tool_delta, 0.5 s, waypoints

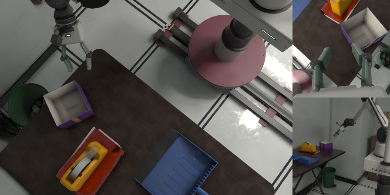R -233 910 300, 10 75 -65, -99 5 -10, 52. Camera 1877, -1 98 21, 100 1 0

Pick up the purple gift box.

R496531576498529470490
